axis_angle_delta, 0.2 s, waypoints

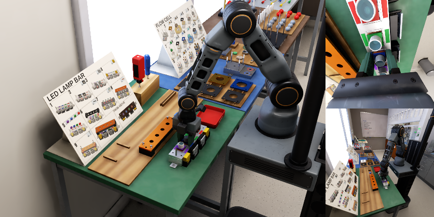R 358 159 57, 0 0 -100, -100 0 0, 33. Base. Camera -155 1264 1029, 40 -72 -56, -87 -48 0

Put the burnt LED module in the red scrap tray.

position: -0.1 0.0 0.0; gripper: 0.0
base: 0.0 0.0 0.0
